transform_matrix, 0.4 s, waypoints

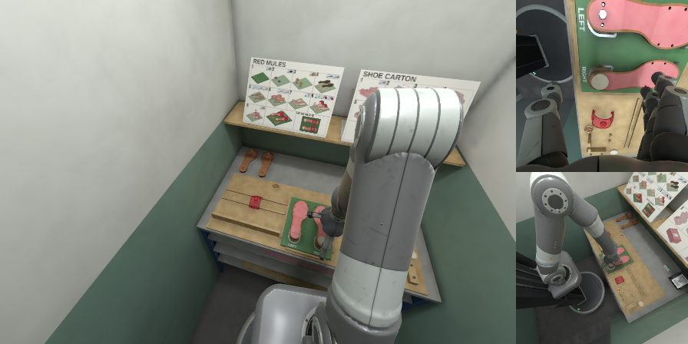R 426 -59 919, 4 1 -100, 99 -16 4, 146, tips 0 -87 178, 30 93 177, 0 83 180, -30 93 177. Base. Camera 19 169 1711, 67 10 -73, 15 -99 0
matrix: 0.159 0.987 0.038 0.426 0.987 -0.159 0.010 -0.059 0.016 0.036 -0.999 0.919; gripper: 0.146; thumb: 0.000 -0.087 0.178; index: 0.030 0.093 0.177; middle: 0.000 0.083 0.180; ring: -0.030 0.093 0.177
base: 0.000 0.000 0.000

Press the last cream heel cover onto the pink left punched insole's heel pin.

matrix: 0.158 0.987 0.032 0.426 0.987 -0.159 0.012 -0.061 0.017 0.029 -0.999 0.933; gripper: 0.148; thumb: 0.000 -0.085 0.176; index: 0.030 0.082 0.178; middle: 0.000 0.082 0.178; ring: -0.030 0.083 0.178
base: 0.000 0.000 -0.001
